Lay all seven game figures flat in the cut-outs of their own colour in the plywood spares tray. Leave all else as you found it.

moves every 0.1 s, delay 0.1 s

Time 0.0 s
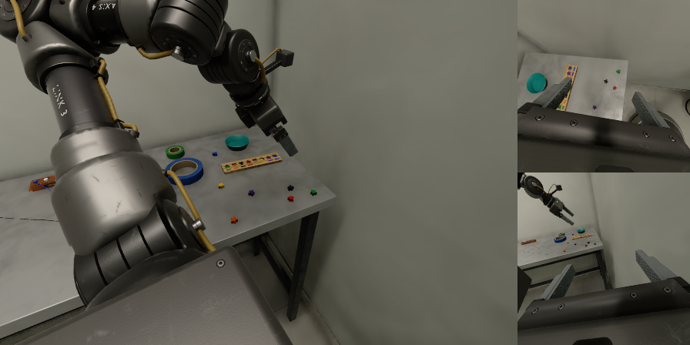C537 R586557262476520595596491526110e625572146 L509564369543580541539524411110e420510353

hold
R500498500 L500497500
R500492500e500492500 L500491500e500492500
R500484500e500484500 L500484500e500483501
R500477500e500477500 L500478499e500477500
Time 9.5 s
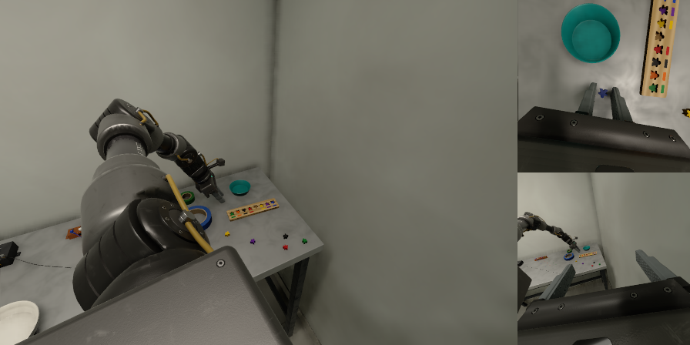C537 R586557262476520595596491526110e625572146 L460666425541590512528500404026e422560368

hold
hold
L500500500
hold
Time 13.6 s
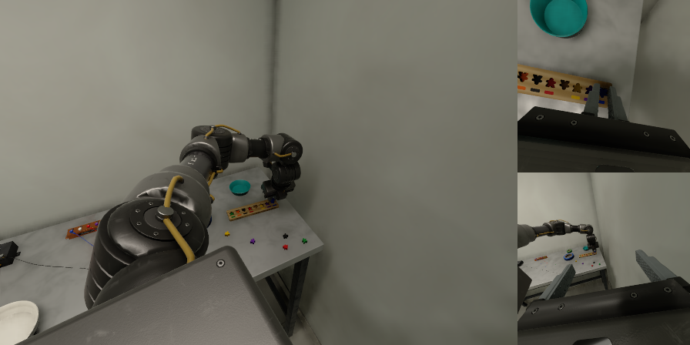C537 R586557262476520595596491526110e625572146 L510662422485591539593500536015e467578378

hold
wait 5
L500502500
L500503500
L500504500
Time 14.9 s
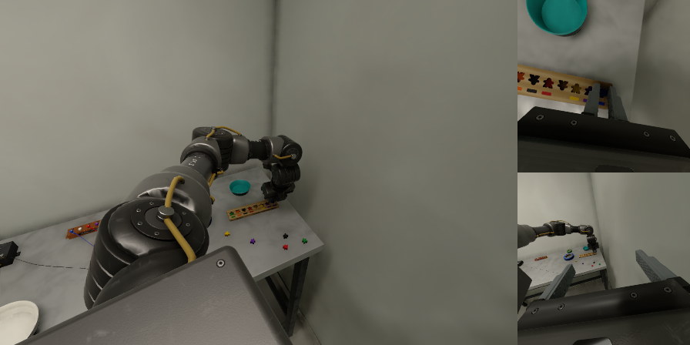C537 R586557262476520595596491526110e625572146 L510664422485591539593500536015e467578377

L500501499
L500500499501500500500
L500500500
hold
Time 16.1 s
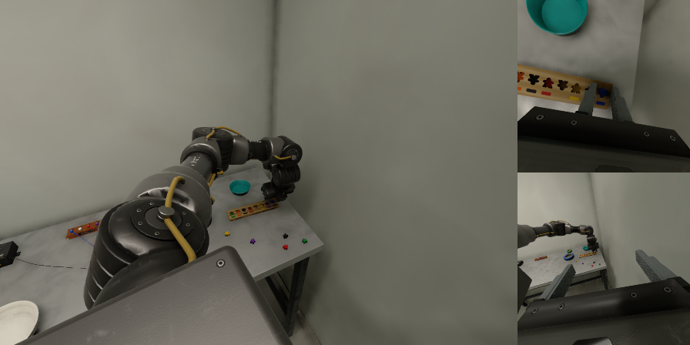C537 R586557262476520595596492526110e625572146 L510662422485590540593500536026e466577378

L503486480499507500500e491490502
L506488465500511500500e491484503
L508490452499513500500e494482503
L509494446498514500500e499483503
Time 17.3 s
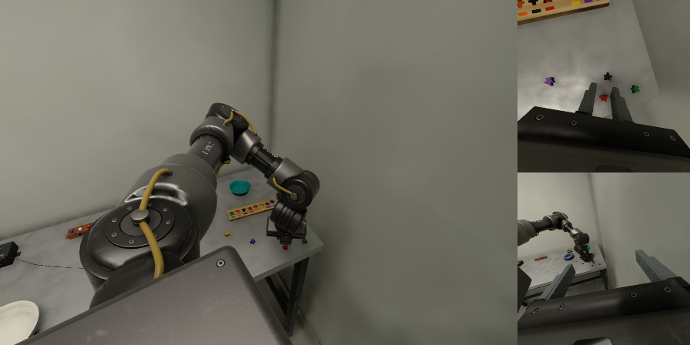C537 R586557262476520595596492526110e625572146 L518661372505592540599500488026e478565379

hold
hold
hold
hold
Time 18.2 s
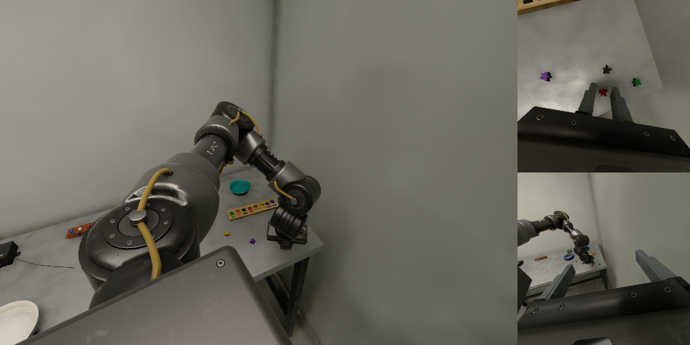C537 R586557262476520595596491526110e625572146 L519664370505592539599500486026e479566379

L501507500
L500504500
hold
hold
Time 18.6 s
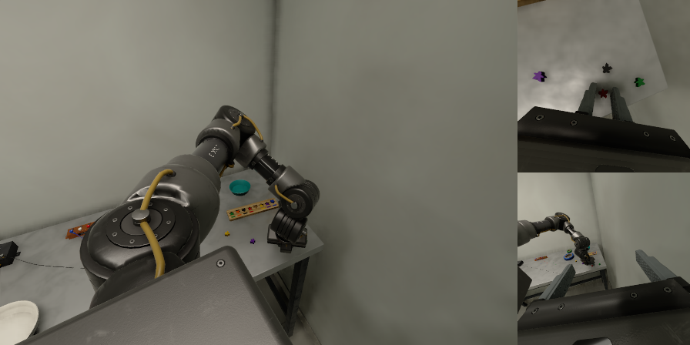C537 R586557262476520595596492526110e625572146 L519666370505592539599500486026e479567379

hold
L500500500500500500487
hold
hold
hold
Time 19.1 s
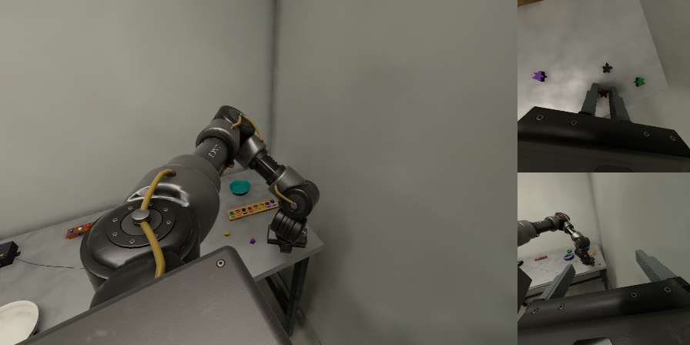C537 R586557262476520595596492526110e625572146 L519666370505592539599500486015e479567379

L500498500
L500494500
L500491500
L500489500
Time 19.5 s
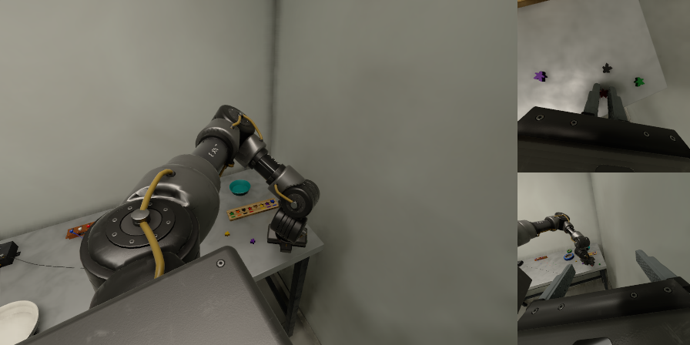C537 R586557262476520595596491526110e625572146 L519664370506592539599500486015e479566379

L500490500
hold
L500499500
hold
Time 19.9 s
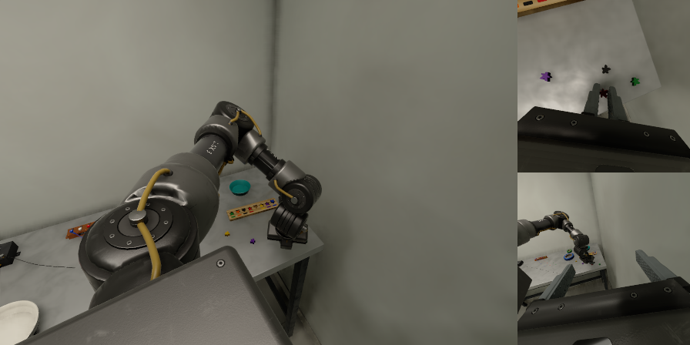C537 R586557262476520595596492526110e625572146 L519661370505592539599500486015e478565379

hold
L499497503500505500500
L496494506500510500500
L492492511500514500500
L489492515500516500500
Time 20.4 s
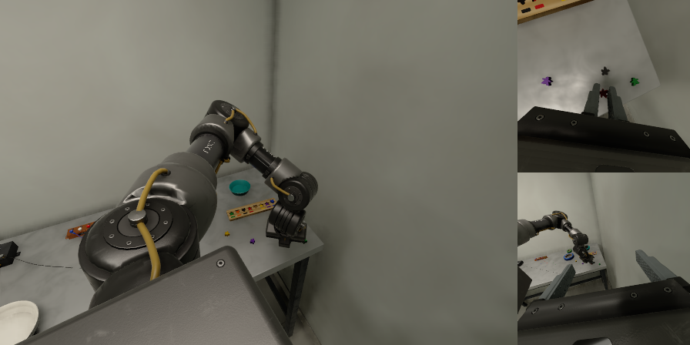C537 R586557262476520595596492526110e625572146 L518659372509592538597500476015e469563380

L486493521500517499500
L483494526500518499500
L479495530500518500500
L477496533500518500500
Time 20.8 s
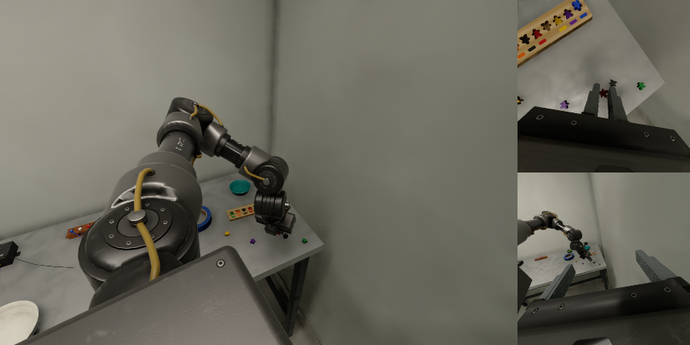C537 R586557262476520595596491526110e625572146 L511657382519592535588500452015e445561377

L477498534500519499500
L477500534500519499500
L476502533501518500500
L477504532501518500500
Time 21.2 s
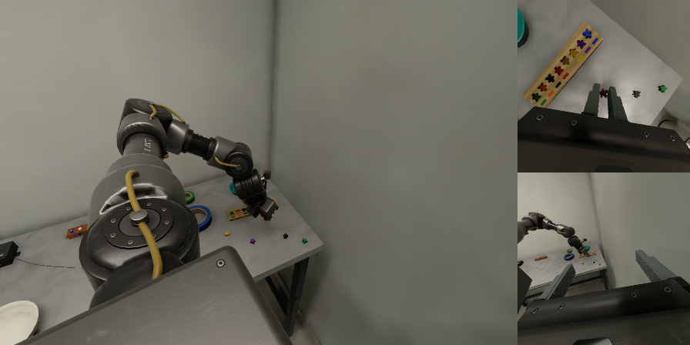C537 R586557262476520595596491526110e625572146 L501656396527592528572500431015e428560371

L479505530500518500500
L481506527500518500500
L485507521500517500500
L489508516500515499500
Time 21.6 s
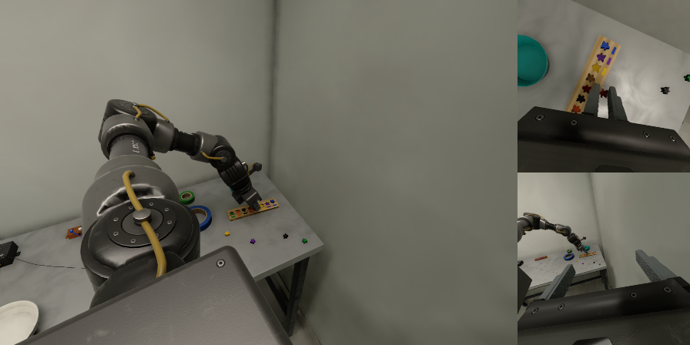C537 R586557262476520595596491526110e625572146 L492659408534592520551500414015e424559369

L493507510500512500500
L495506505501508500500
L498503502
hold
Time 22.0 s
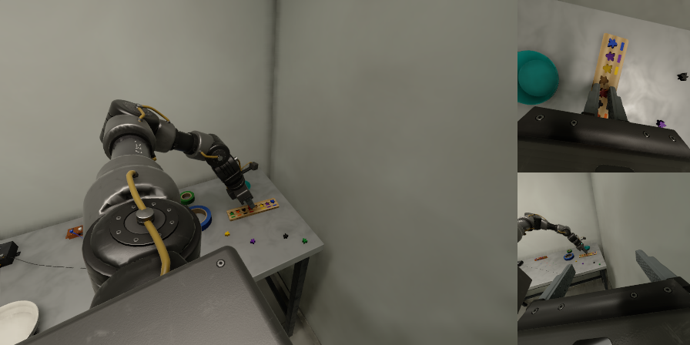C537 R586557262476520595596492526110e625572146 L489662412537592515537500407015e425560370

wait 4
L500500500
hold
hold
L500502499
L500504499499500501500
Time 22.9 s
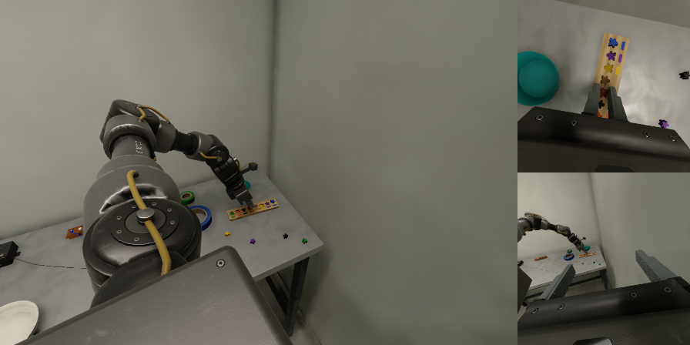C537 R586557262476520595596491526110e625572146 L490662412537592515537500407015e426560370

L500505499
L500504500
L499503500
L500503500
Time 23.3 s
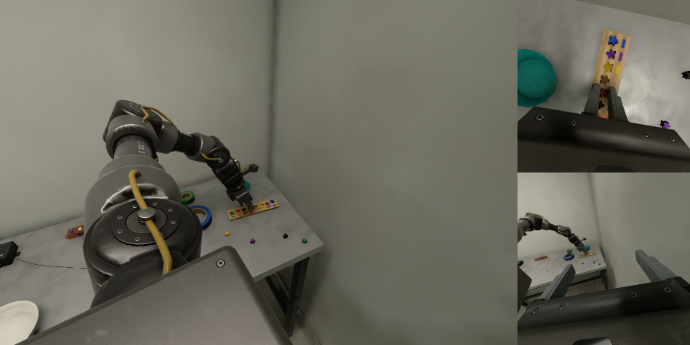C537 R586557262476520595596492526110e625572146 L490664412536592514537500407015e427561370

hold
hold
hold
L500499500500500500511
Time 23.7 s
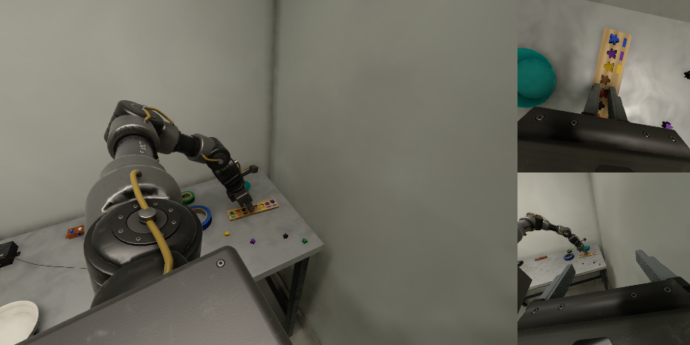C537 R586557262476520595596491526110e625572146 L490664412536592514537500407015e427561370

hold
hold
L500500500
L500497500
L500491500
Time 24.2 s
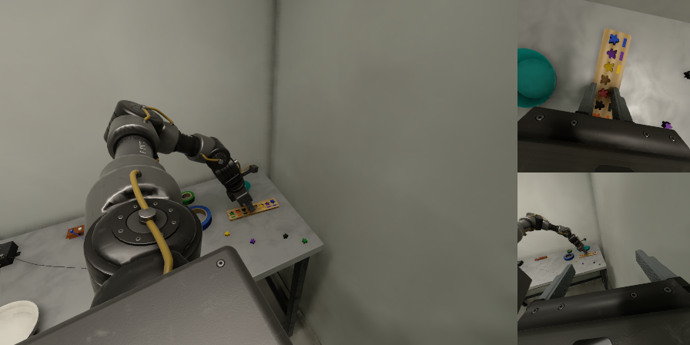C537 R586557262476520595596491526110e625572146 L490664412536592514537500407026e427561370

L499486495500498500500
L497487485500496501500
L497488472499494501500
L495490458499492502500
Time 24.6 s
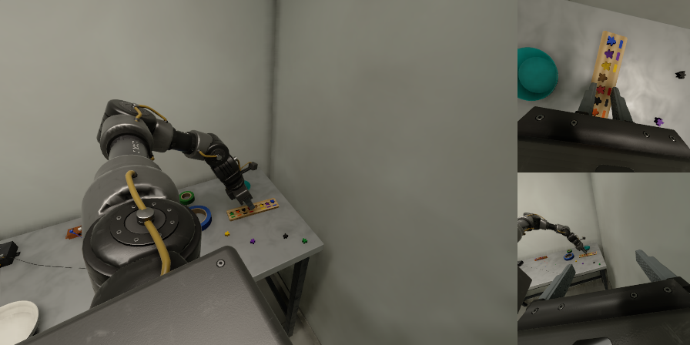C537 R586557262476520595596491526110e625572146 L489659408535592516541500409026e421559367

Re500500499 L494492449499491503500e479499487
L494495447498491503500
L494498446498491502500
L493502446498491503500
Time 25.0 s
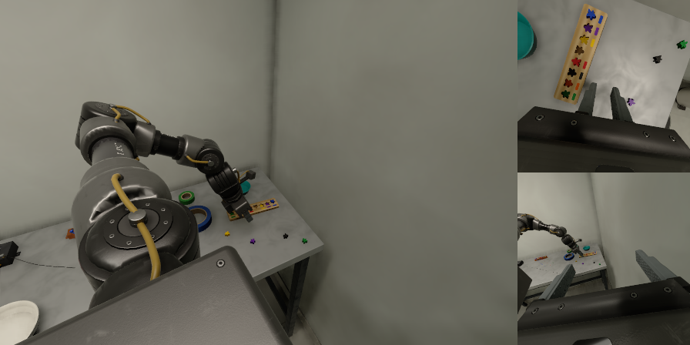C537 R586557262476520595596491526110e625572146 L487656387529594518553500415026e414558363

L494503447498491502500
L494505447497491502500
L494507450497491502500
L494510455498492502500
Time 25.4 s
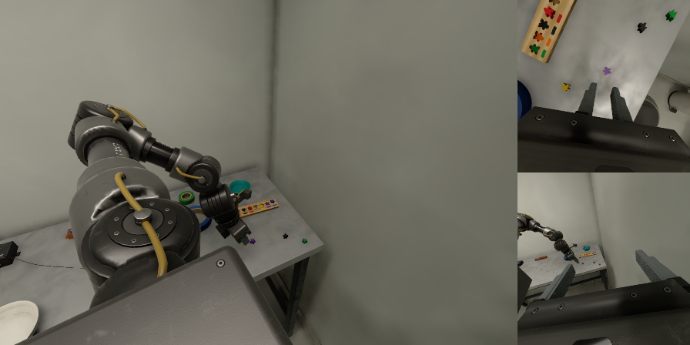C537 R586557262476520595596491526110e625572146 L484658361523595520565500424026e416558364

L495511465498493502500
L497510477498495502500
L499507487499497501500
L500503495
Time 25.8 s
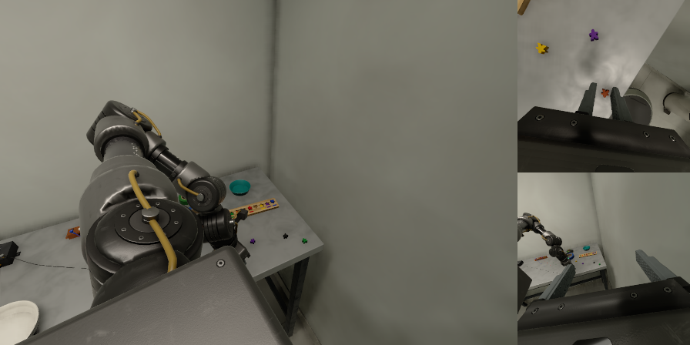C537 R586557262476520595596492526110e625571146 L482662350519596519571500430026e423561368

hold
hold
hold
hold
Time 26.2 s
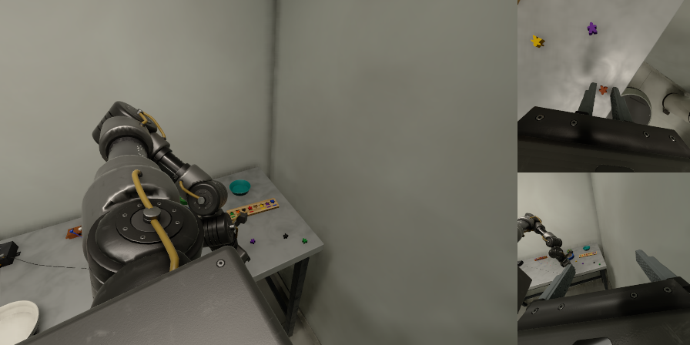C537 R586557262476520595596491526110e625571146 L482662350519596519571500430026e423561368

L500500500
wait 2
L500505499500501500500
L501509499500502500500
L501509500
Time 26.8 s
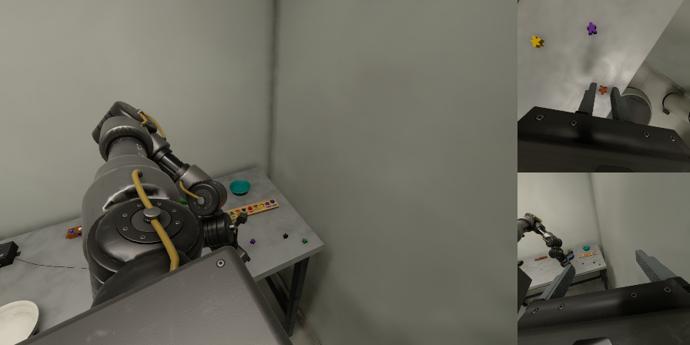C537 R586557262476520595596491526110e625572146 L483664350520596519570500429026e424562369

L500507500
hold
hold
hold
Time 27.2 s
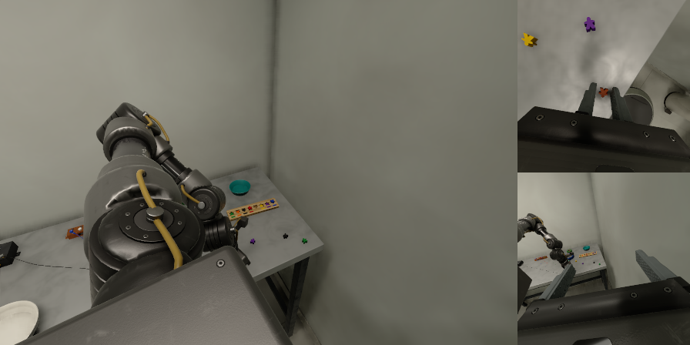C537 R586557262476520595596491526110e625572146 L482666350520596519570500429026e425562369

hold
L500500500500500500487
hold
hold
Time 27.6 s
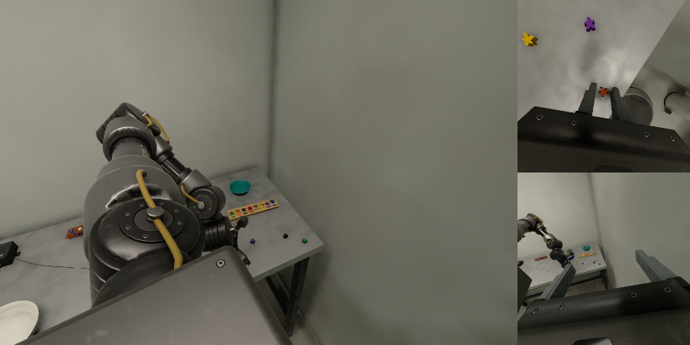C537 R586557262476520595596491526110e625571146 L482666350520596519570500429015e425562369

hold
hold
L500497500
L500493500
L501489500
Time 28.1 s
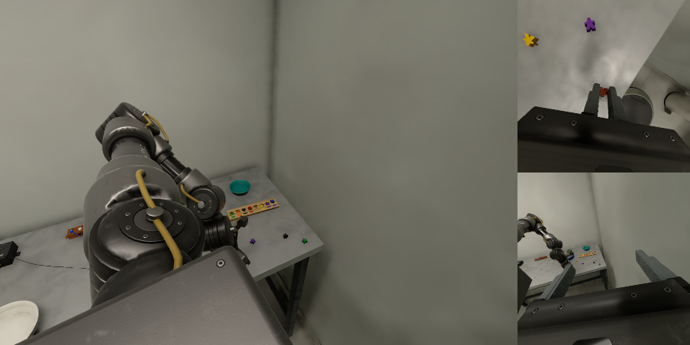C537 R586557262476520595596491526110e625571146 L482664350520596519570500429015e424562369

L501489500
L500493500
hold
hold
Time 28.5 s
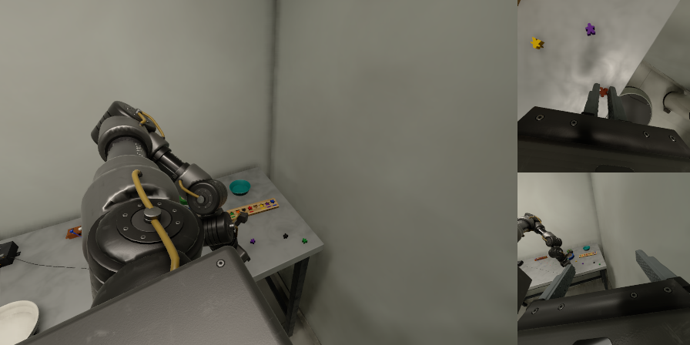C537 R586557262476520595596491526110e625572146 L483661350520596519570500429015e423561368

hold
L499497503500495500500
L499495507500490500500
L499493513500487500500
L498493518500484500500
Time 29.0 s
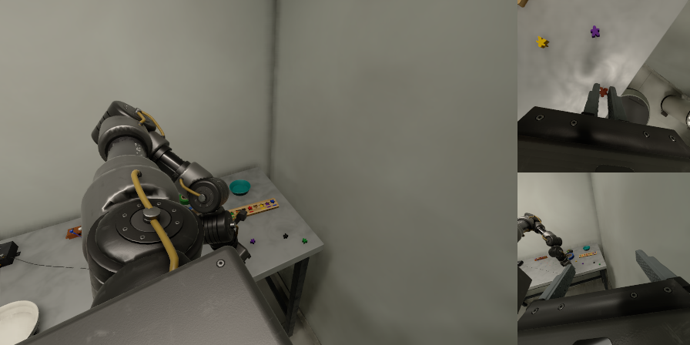C537 R586557262476520595596491526110e625572146 L482660352518596521576500436015e423560368

L497494524500482501500
L497494529500482501500
L497495535500482500500
L497496539501483500500
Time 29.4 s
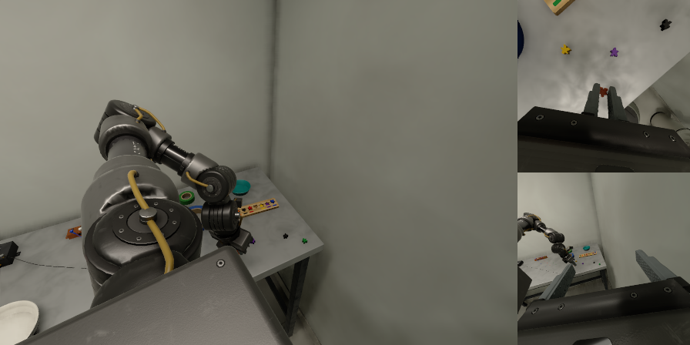C537 R586557262476520595596492526110e625571146 L481657365511596525592500461015e422559368

L496497541501483500500
L496499542500482500500
L497500541500482500500
L497501541500482501500
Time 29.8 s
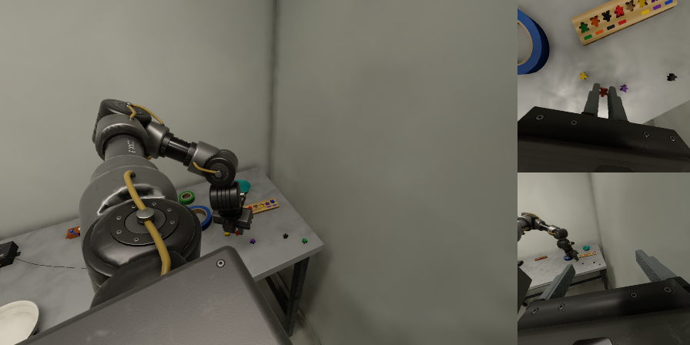C537 R586557262476520595596491526110e625572146 L479656381505596527599499483015e423559369

L496503540501483501500
L496504539501483500500
L496506535500482500500
L497506530500482500500
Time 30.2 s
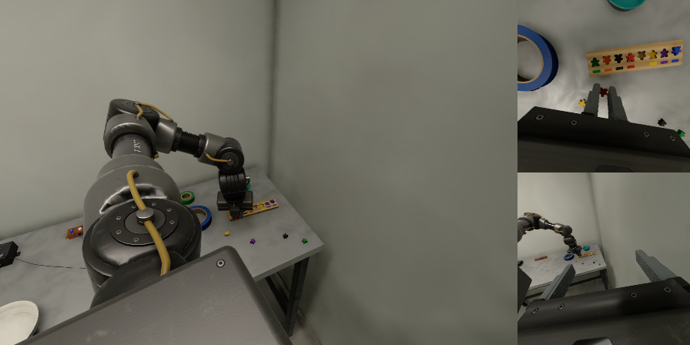C537 R586557262476520595596491526110e625571146 L478658398498596527600500509015e429560371

L498507524501484500500
L498507518501485500500
L498506511500489500500
L499504506500493500500
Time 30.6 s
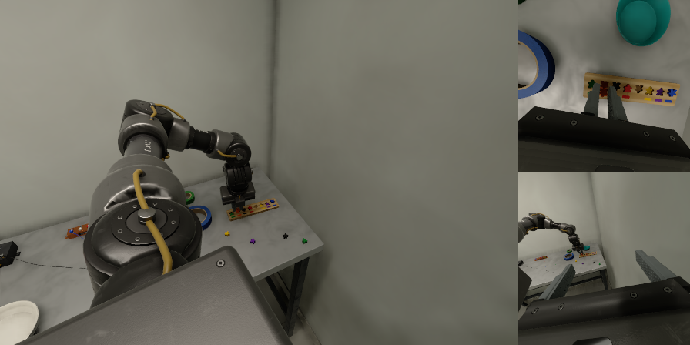C537 R586557262476520595596492526110e625571146 L476661407491596526595500533015e434561373

L499502503501496500500
hold
L500500500
hold
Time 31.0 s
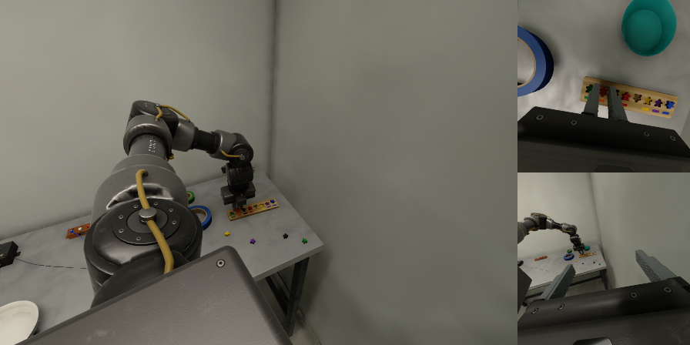C537 R586557262476520595596491526110e625572146 L476662409490596526593500537015e435562374

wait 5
L500502499
L500504499
L500504500
L500504500
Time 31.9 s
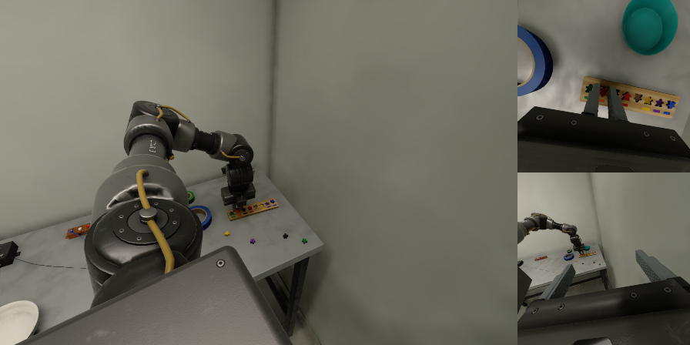C537 R586557262476520595596491526110e625572146 L476663408490596526593500537015e436562374

L500504500
L500503500
hold
hold
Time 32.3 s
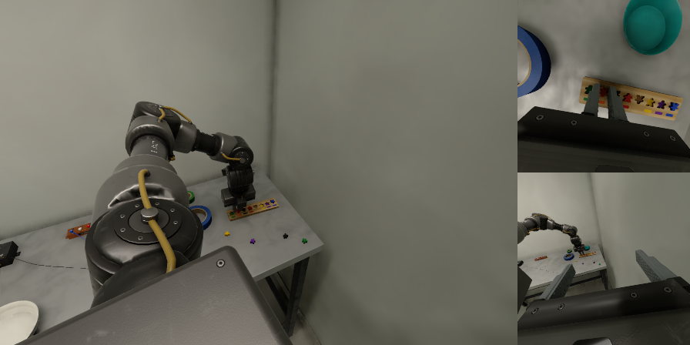C537 R586557262476520595596491526110e625572146 L476665408490596526593500537015e436562374

hold
L500500499500501500511
hold
L500500500
hold
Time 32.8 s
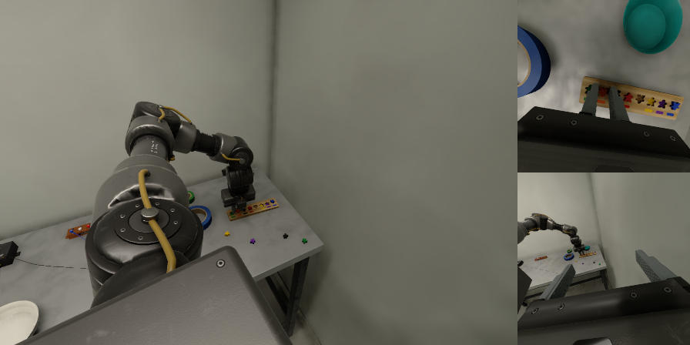C537 R586557262476520595596491526110e625572146 L476665408490596526593500536026e436562374

hold
hold
L500496500
L500490500
L498485495500498501500
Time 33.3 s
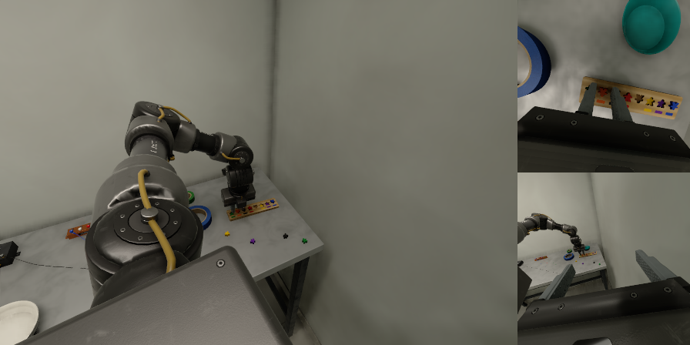C537 R586557262476520595596492526110e625571146 L476663408490596526593500536026e435562374

L496483487502496501500
L492485475504493502500
L487490461505491503500
L486497456505490503500
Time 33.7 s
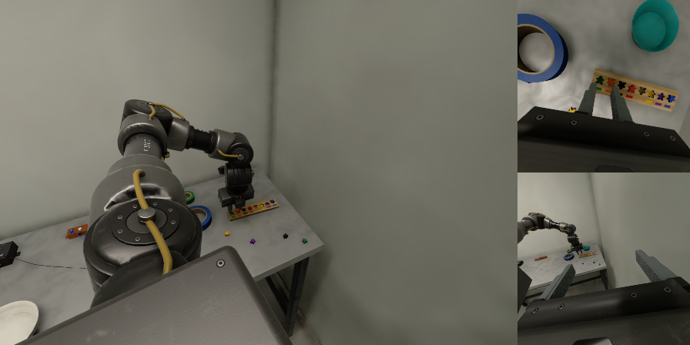C537 R586557262476520595596491526110e625572146 L473657398485594530589500545026e432560373

L487506459504490503500e507502504
L490512467503492502500e515503505
L493514479502494502500e514505505
L496511489
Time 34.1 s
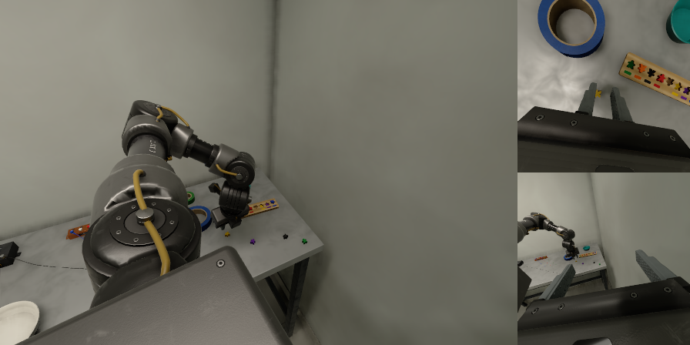C537 R586557262476520595596492526110e625572146 L469661384479592533583500555026e436562374

L498506495500499501500
hold
hold
hold
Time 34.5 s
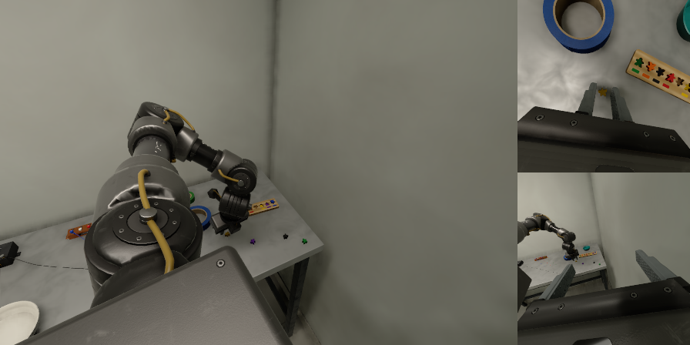C537 R586557262476520595596491526110e625572146 L468662383477592532583501556026e437563375

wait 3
L500504500
L500508500
L500509500501500500500
L500507500
